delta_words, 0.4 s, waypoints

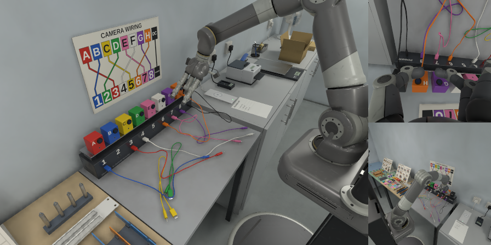R 34 517 941, -26 96 6, -48 -7 -87, 22, tips 0 -24 158, 30 125 157, 0 21 160, -30 123 158. Base. Camera 1558, 0 60 80, 100 -1 0

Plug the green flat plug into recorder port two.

R right 8 up 13 near 138 ccw 23 tipright 3 open 1t500500500i500500501m500499500r500502498
